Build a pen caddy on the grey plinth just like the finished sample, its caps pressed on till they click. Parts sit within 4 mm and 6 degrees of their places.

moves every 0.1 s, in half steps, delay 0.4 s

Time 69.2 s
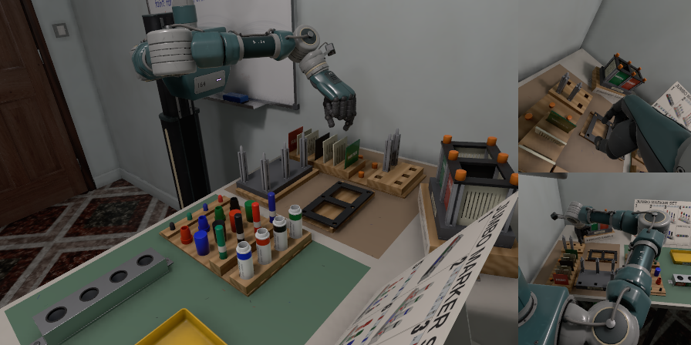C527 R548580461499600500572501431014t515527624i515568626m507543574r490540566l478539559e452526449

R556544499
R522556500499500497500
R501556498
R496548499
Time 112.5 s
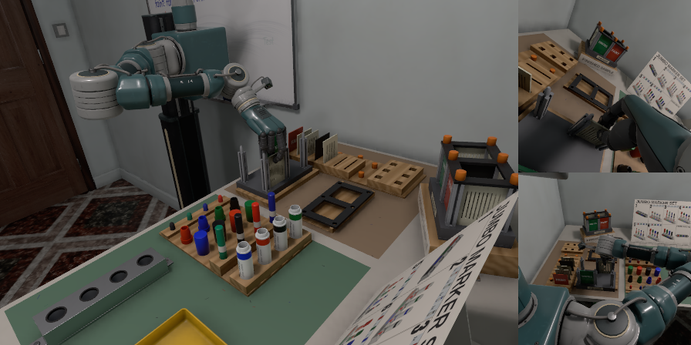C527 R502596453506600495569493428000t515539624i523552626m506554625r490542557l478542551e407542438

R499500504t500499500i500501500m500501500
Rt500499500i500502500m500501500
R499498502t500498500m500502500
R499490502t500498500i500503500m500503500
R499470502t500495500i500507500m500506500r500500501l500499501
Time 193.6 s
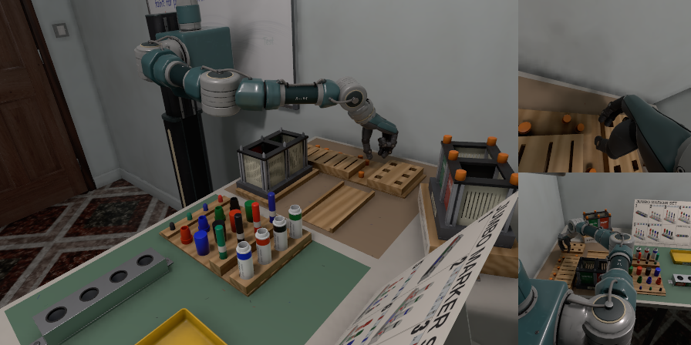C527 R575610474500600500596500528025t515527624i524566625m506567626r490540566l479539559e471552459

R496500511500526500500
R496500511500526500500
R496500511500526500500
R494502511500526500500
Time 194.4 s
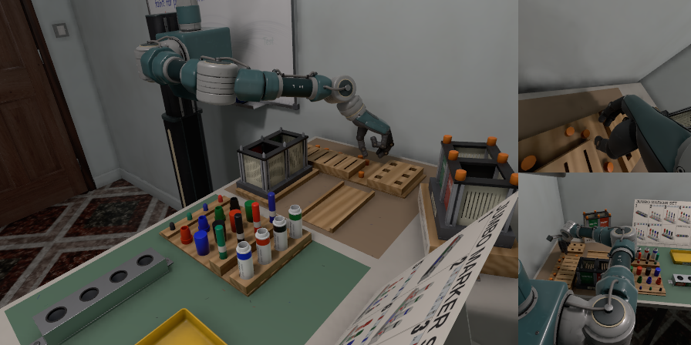C527 R573610477500600500600500491025t515527624i524566625m506567626r490540566l479539559e470545457

R496500511500526500500
R496500509500526500500
R494506511499526502500
R496500509497526501500
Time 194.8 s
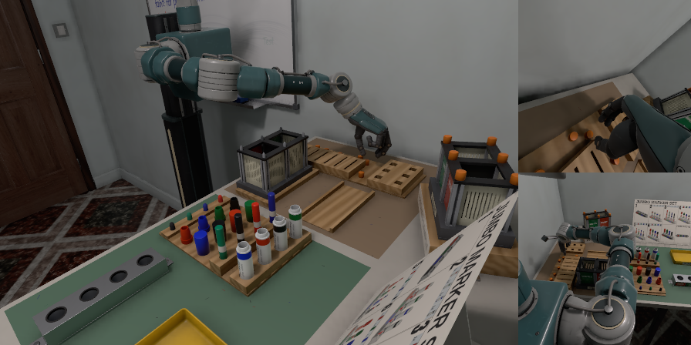C527 R572611479500600500596500472025t515527624i524566625m506567626r490540566l479539559e471544458

R496500511498526499500
R496500511500524500500
R496504511500524500500
R498516506500516500500e516504514
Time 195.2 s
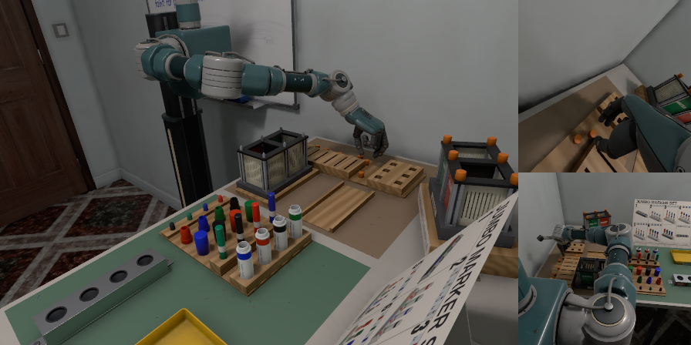C527 R571611481500600500589500455025t515527624i524566625m506567626r490540566l479539559e473543460

R499530504500508500500
R499532502
R499528504
R497518501
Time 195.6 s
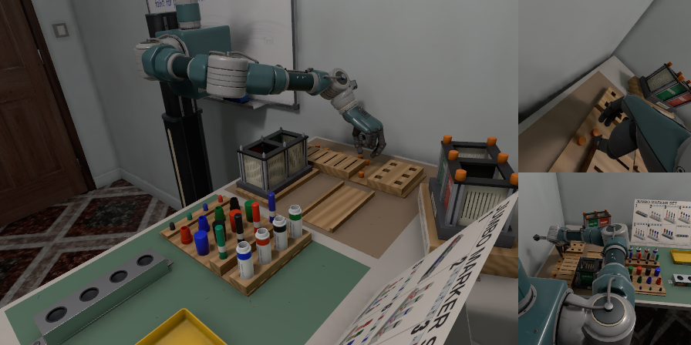C527 R571611482500600500580500440025t515527624i524566625m506567626r490540566l479539559e476543462

R499506502
hold
hold
Rt500504500i500496500m500494499
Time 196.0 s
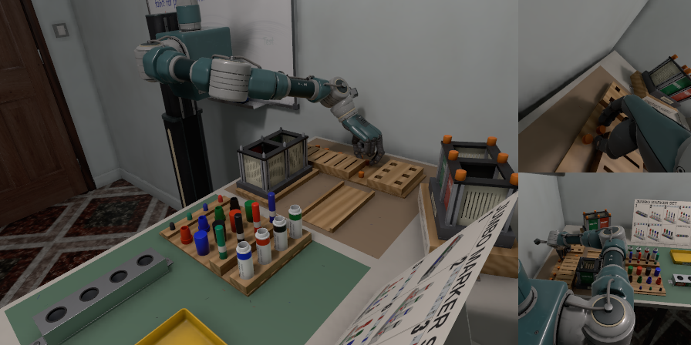C527 R571618482500600500579500438025t515527624i524566625m506567626r490540566l479539559e477546464

hold
Rt500504500i500495500m500494500
Rt500504500i500495500m500495500
Ri500495500m500495500
Rt500504500i500495500m500495500
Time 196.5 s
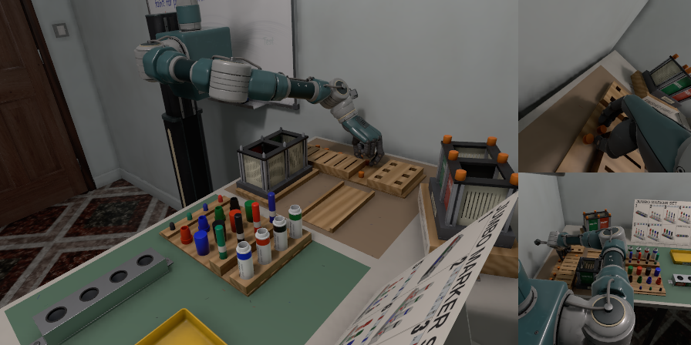C527 R571618482500600500579500439020t515529624i524564625m506564625r490540566l479539559e477547464

Rt500499500i500495500m500500499
Ri500495500m500501500
Rt500505499i500499499m500497499
Rt501510498i499499499m500495499r500500498l500500498
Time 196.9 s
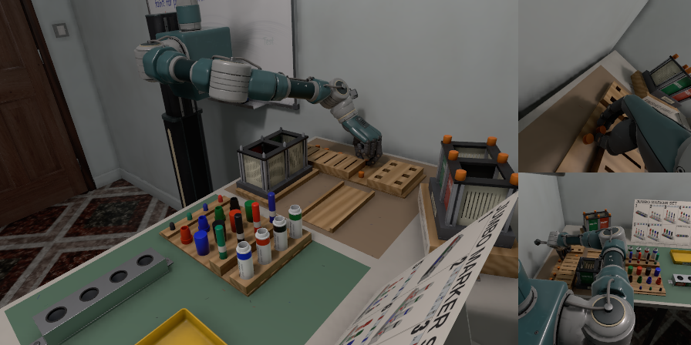C527 R571618482500600500579500439011t515532624i524558625m506558626r490540566l479539559e477547464

R499490502t501507498i499500499m500496499r500500497
R499470502t501506498i499498499l500500497
R499444502r500500497
R497424501t500506499i500497499r500500497l500500498
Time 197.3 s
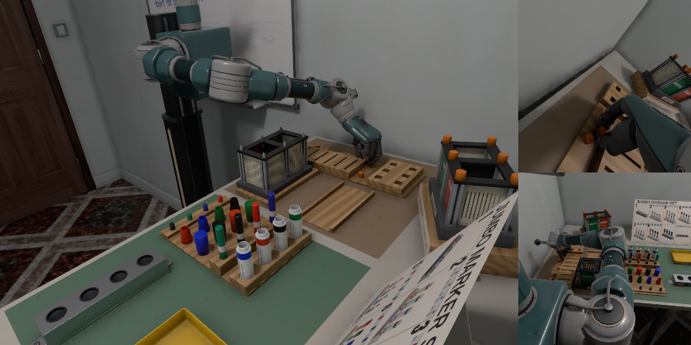C527 R571618482500600500579500439009t515532625i524556626m506557625r490540566l479539559e477547464

R496408500m499496498l500501498
R494396500499500502500r499501498e491438495
R476398491499496502500i499497499m500496498l500501498e477436483
R444416477499490502500e445446458
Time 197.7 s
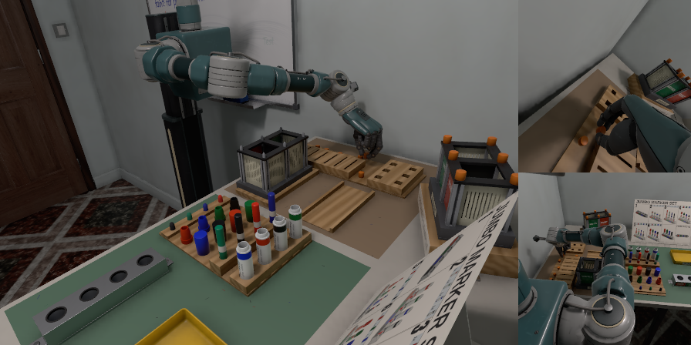C527 R571612482500600500579500439009t515533624i524557625m507557626r490540562l479539556e477544463

R416442462500484500500t500507498r500501499
R402466455500480500500t500508497m500496498r500501498
R396482453500480500500t500509497i499496499l500501499
R394488452502480501500m499495498r500501498e384494444
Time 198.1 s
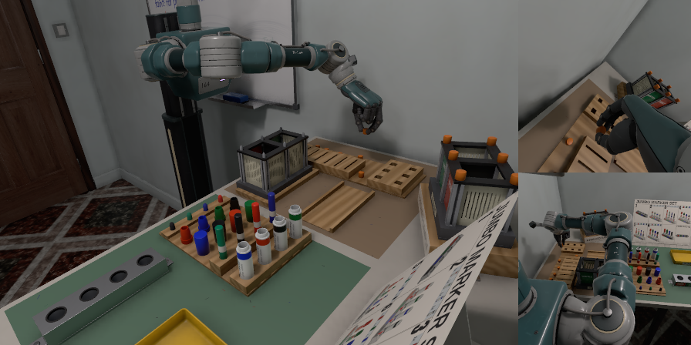C527 R567591481500600500580500440008t515533625i524557625m506557625r490541560l478541554e474532461

R394488452501478503500t500508498
R396486453499478502500l501500499
R395488454499478502500
R396486453500480500500
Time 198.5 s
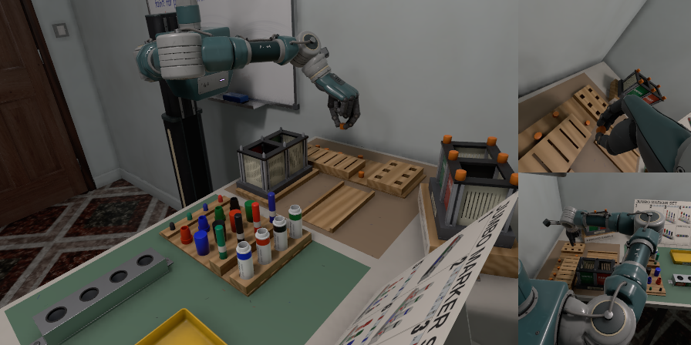C527 R547584471501600500587499451008t516534624i524557625m507557625r490542558l478541553e454528447

R396486453500480500500e373510491
R396486453499480502500e371506501
R397490455499480502500
R400496454501480503500
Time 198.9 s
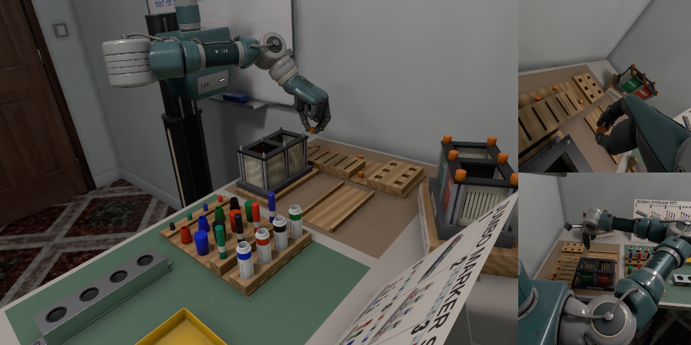C527 R528581462500600500593500463008t515534624i523556625m506557625r490542557l478542552e429528439

R418508463502482501500
R451530477t499508498
R479534492499494502500
R496520500
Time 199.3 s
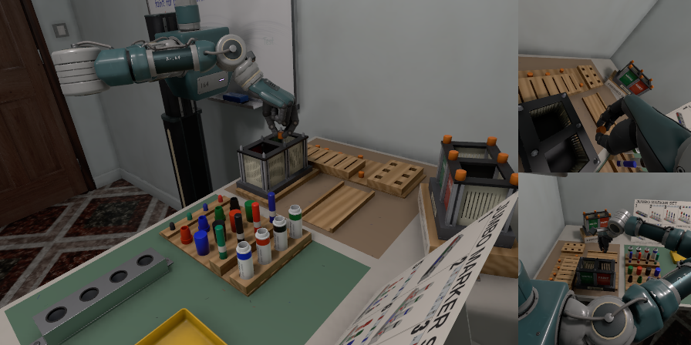C527 R504579450500600499598499479008t515534624i523556625m506557625r490542557l479541551e402530438

hold
hold
hold
hold
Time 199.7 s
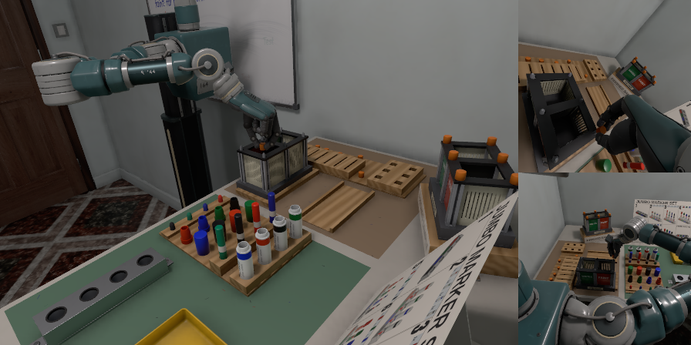C527 R495583445500600500599500486008t515533624i523556625m506557625r490542557l479541551e389534441

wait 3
R500508504501502498500
R502518505501502496500
R500522504
R501520503
R500512504
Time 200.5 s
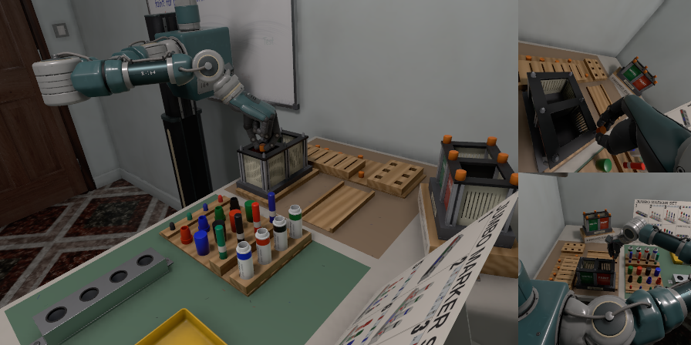C527 R495584445500600500599500486008t515533624i523556625m506557625r490542557l479541551e389534441

hold
R499500504
R499500502
hold
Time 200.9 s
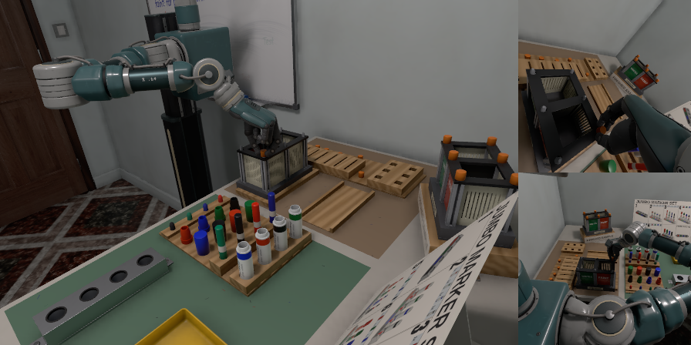C527 R495588446501600501599499485008t515533624i523556625m506557625r490542557l479541551e388536441

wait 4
Rt499504499i500498499m500498499
R501498503t500499500i500499500m500499500
R501496503i500501500m500501500
Rt500499500i500502500m500502500
R499494504t500499500i500503500m500503500
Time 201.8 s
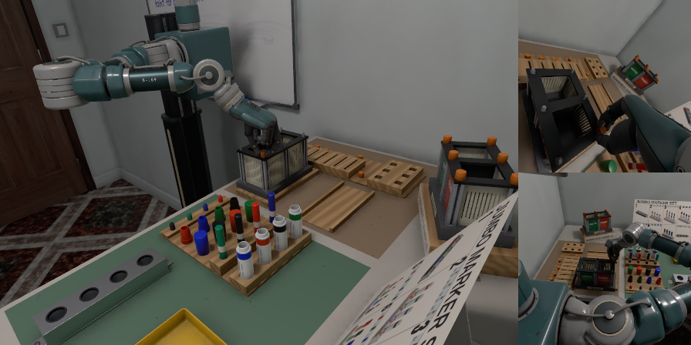C527 R495588446501600501599499485008t515533624i523556625m506557625r490542557l479541551e388536441

R499490504t500497500i500503500m500503500
R499468502t500494500i500509500m500508500r500500502l500499501
R507450503500498500500t500496500r500497504l501497503e504482500
R537454510500490500500i500505500r500498506l500498505e533476491
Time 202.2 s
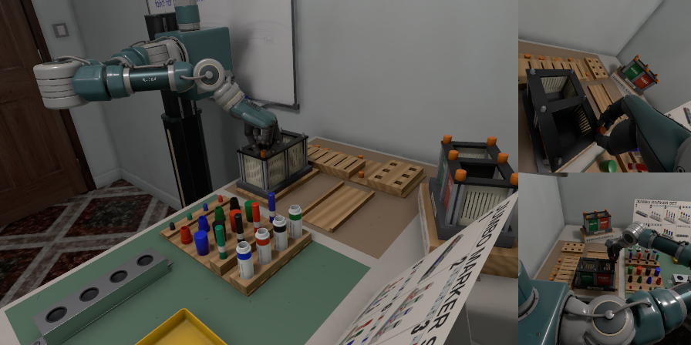C527 R495588446501600501599499485011t515531625i524557625m506558626r490542557l479541551e389536441

R570472518499478502500
R596498523499472502500l500500503
R606516525500470500500r500500502
R607524523498468499500r500500502l501500502
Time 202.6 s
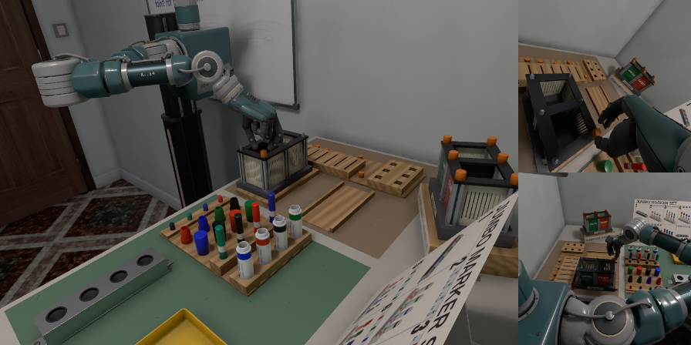C527 R495582445501600501599499486024t514527625i524565625m506566626r490541559l479540553e389534441

R605524522498468499500r500500502
R606524525498468499500r500500502l500500502e609514505
R606524525498468499500e615518513
R607524523498468499500e616524522
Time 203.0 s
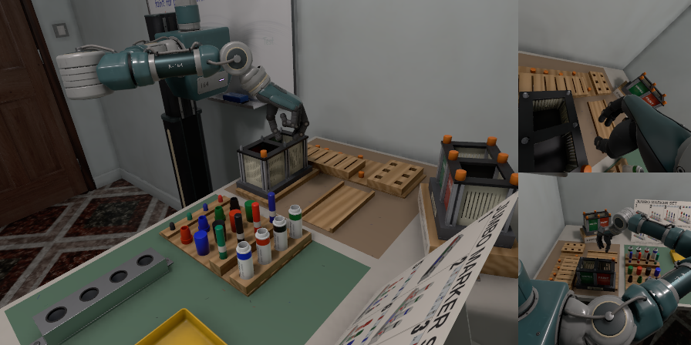C527 R513581449500600501600500503025t514526625i524566625m506567626r490540563l478539557e407532437

R607528523500470500500e618532531
R604532524499470497500
R596542523499472497500
R573564517498478499500
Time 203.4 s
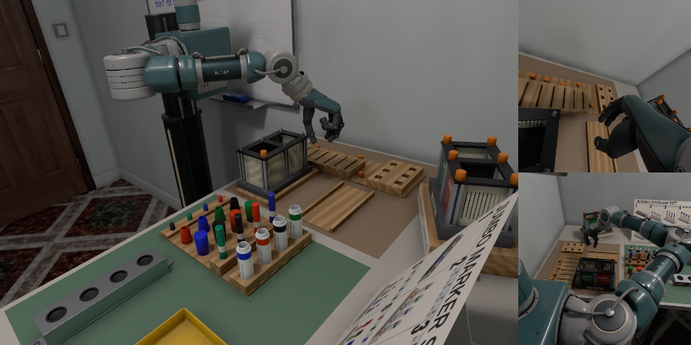C527 R535586453500600500596500526025t514526625i524566625m506567626r490540566l479539560e431535438

R547582511498486499500
R521578506
R506560502
R499530502e509514505
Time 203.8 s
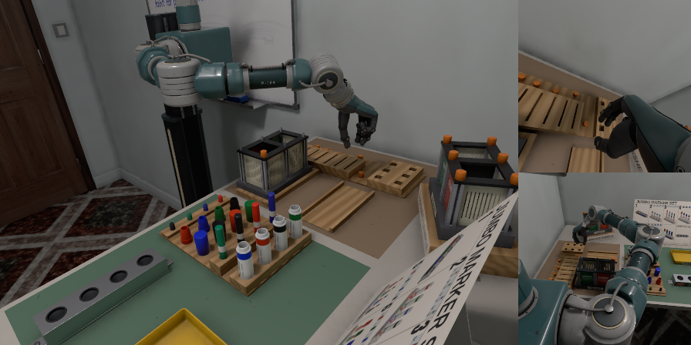C527 R554592458500600500590500545025t514526625i524566625m506567626r490540566l478539560e455542446

R499512504500500500500e505502504
R499498502
hold
hold
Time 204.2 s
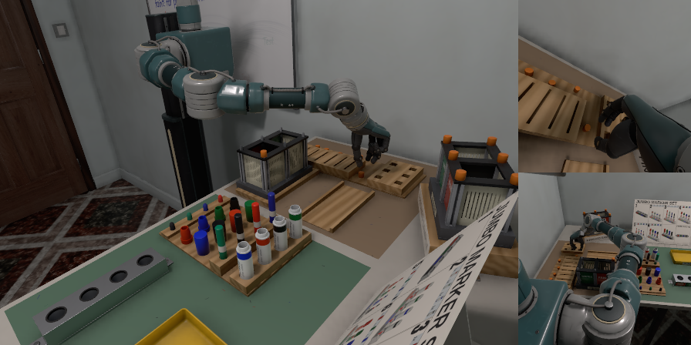C527 R563608459500600500585500552025t514526625i524566625m506567626r490540566l478539560e463552452

hold
hold
hold
R497508520
R494518532
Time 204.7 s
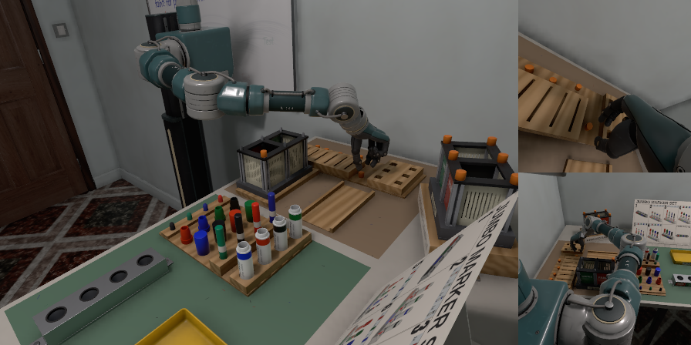C527 R563609459500600500585500552025t514526625i524566625m506567626r490540566l478539560e463551452

R495526530
R497528514
R500530506
R499528504
R499516504
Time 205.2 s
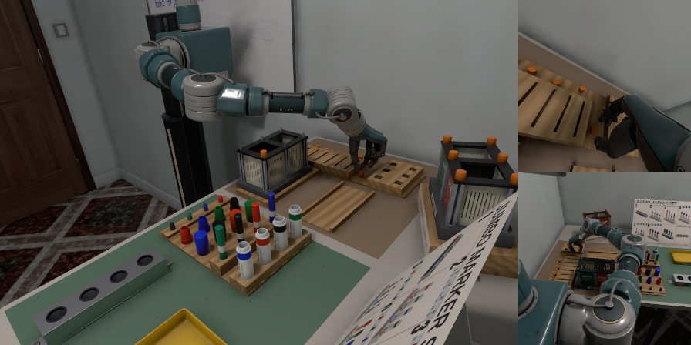C527 R562612463500600500585500552025t514526625i524566625m506567626r490540566l478539560e462552452

R499506502
hold
hold
Rt501504500i500497500m501497500
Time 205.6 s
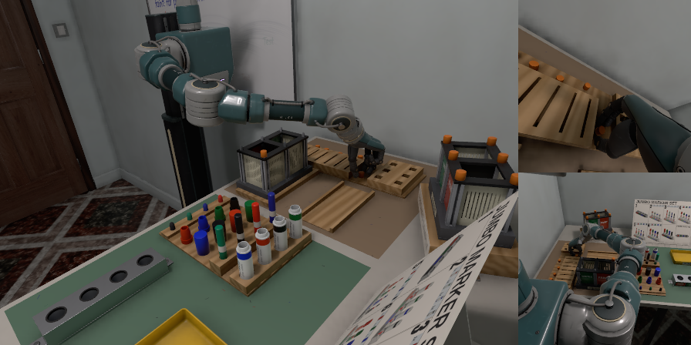C527 R562617464500600500585500552025t514526625i524566625m506567626r490540566l478539560e462556453

Rt501506500i500495500m501494500
Rt500506500i500495500
Rt500505500i500495500m500494500
Rt500505500i500495500m500494500
Rt500505500i500495500m500494500
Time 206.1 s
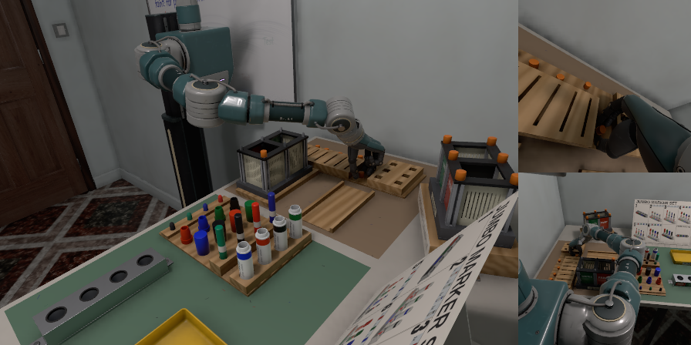C527 R562618464500600500585500552024t515527625i524566625m506567626r490540566l478539560e462556453

Rt500500499m500499500
Rt500506498i499498499m499497498r500500499l501500499
Rt501511496i499497498m499496497r500500497l501500497
Rt501511497
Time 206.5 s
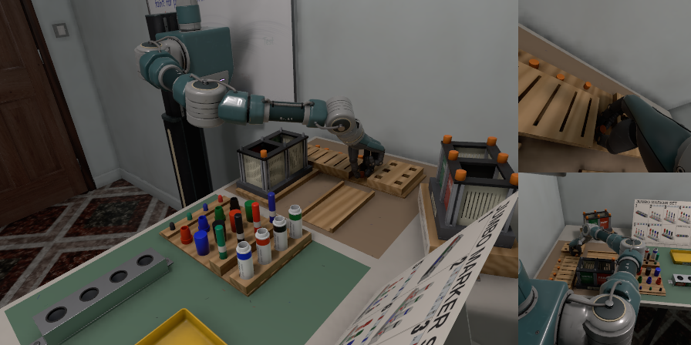C527 R562618464500600500585500552012t515533625i524560626m507560626r490540566l478539560e462556453

R499496504r500500497l501500497
R499478504t501508498i499496499m500495498r500500497l501500497
R499456502r500500497
R499432502e498464493
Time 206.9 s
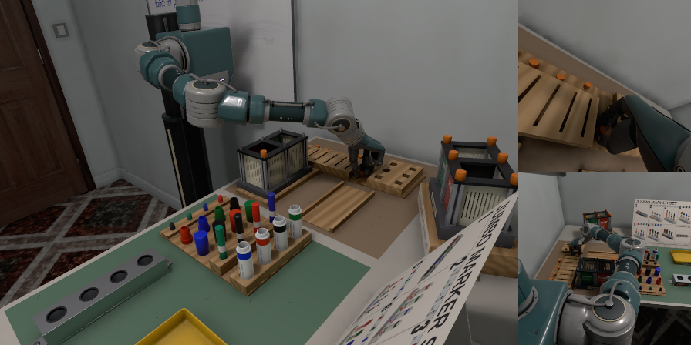C527 R562618464500600500585500552008t515534624i524558625m506558626r490540565l479539558e462556453

R499416504t500508498r500500497l500501498e496454492
R499398504e500446494
R494390504e494444493
R470394501500502500500r500501499l500501499
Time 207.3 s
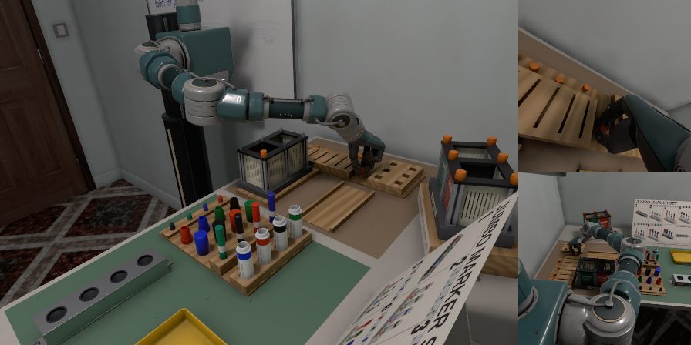C527 R562614464500600500585500552008t515535624i524558625m506558625r490540561l480539555e462554452

R441410499500504500500
R409442498500506500500
R392472498500506500500r499501499l500501499e398478458
R383490499499506502500e390486463
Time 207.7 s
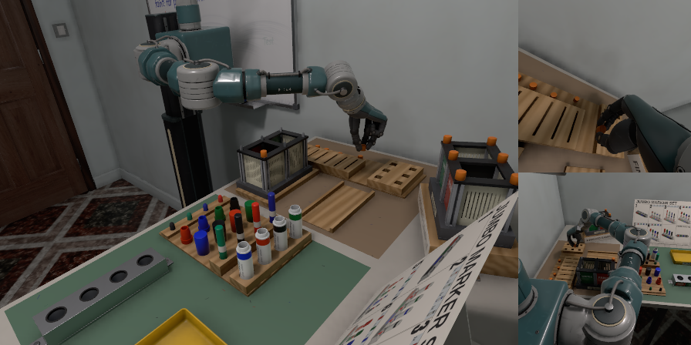C527 R562595464500600500585500552008t515535625i524558625m506558625r490540558l479540553e461543450

R383490499501506503500e385488472
R383492499501506503500m500496499r500501499
R383492499502508501500
R383492499500508500500
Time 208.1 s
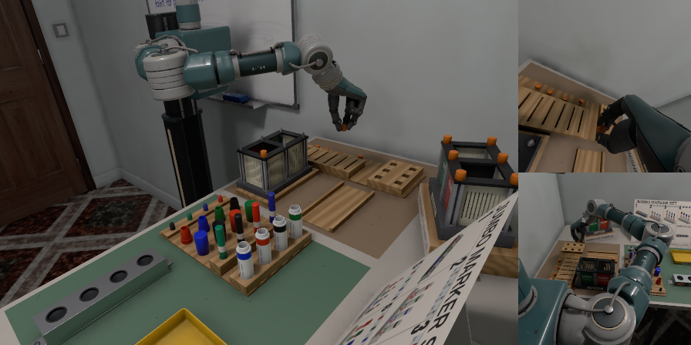C527 R548582463501600500587500549008t515535625i524558625m506558625r490541558l479541552e444536442

R381492498499506502500
R381492498501506503500
R384492497501506503500e381506522
R386496498500506500500e381504532
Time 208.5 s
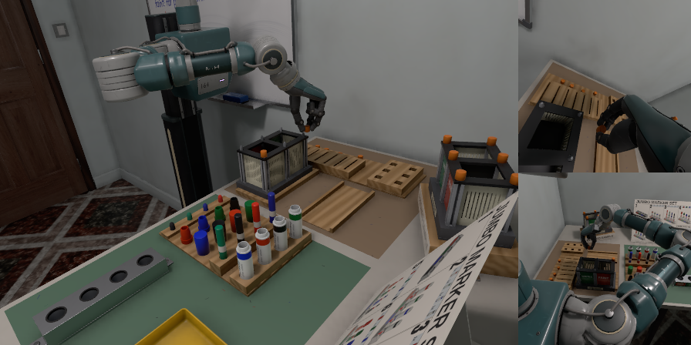C527 R521580462501600500590500544008t515535625i524558625m506558626r490542557l478542551e420534437

R394504499499506502500
R423524499
R461538501501502503500
R489532502
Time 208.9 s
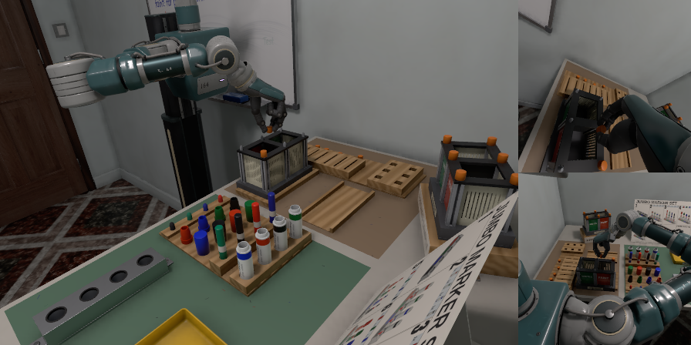C527 R497578460500600500592500540008t515535625i524558625m506558626r490542557l478542551e395535439

hold
hold
R499498502
R499498502
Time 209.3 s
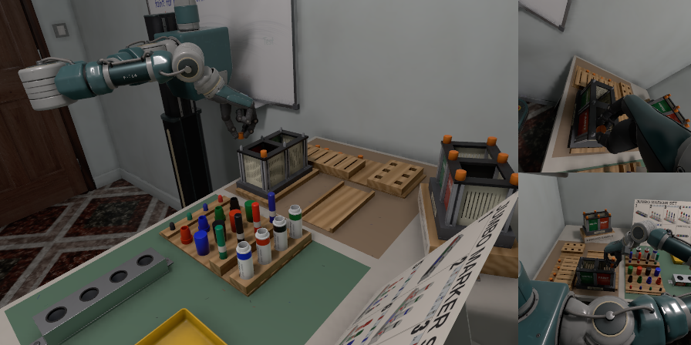C527 R480582460500600500593500537008t515535625i524558625m506558626r490542557l478542551e378538445

hold
hold
hold
hold
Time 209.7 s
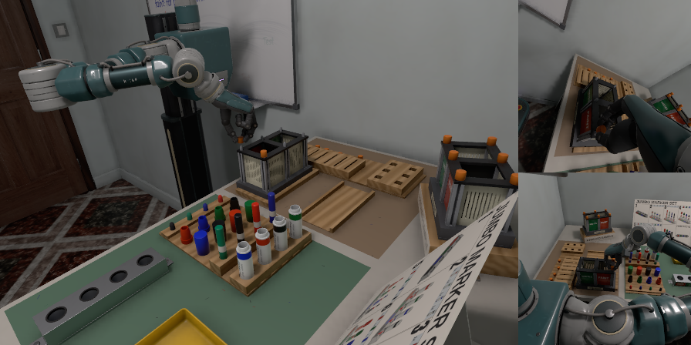C527 R480583460500600500593500537008t515535625i524558625m506558626r490542557l478542551e378538445

hold
R501500503
hold
R501500503
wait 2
R499508502499500497500
R499516502
R497522503
R499520504t499508498m500495498
R499514502
hold
